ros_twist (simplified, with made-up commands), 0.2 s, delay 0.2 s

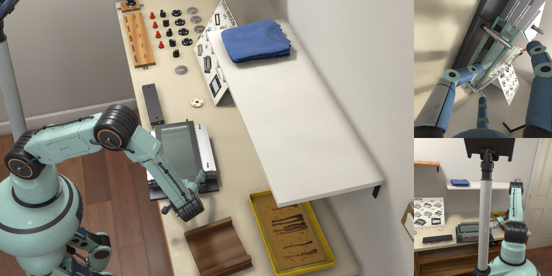R 448 -54 66, 6 80 -60, 4 60 80, 97, tips 0 -9 147, 70 40 147, -70 40 148. Base. Camera 318 -1151 1491, 14 67 -73, 97 -23 -3

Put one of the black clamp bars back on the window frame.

twist: {linear: {x: 0.004, y: -0.015, z: 0.125}, angular: {x: -0.29, y: 0.01, z: 0.00}}
gripper: {position: 0.093}
thumb: {thumb_x: 0.000, thumb_y: -0.176, thumb_z: -0.002}
index: {index_x: -0.056, index_y: -0.028, index_z: -0.012}
middle: {middle_x: 0.057, middle_y: -0.032, middle_z: -0.017}
cmd_vel: {linear: {x: 0.000, y: 0.000}, angular: {z: 0.00}}
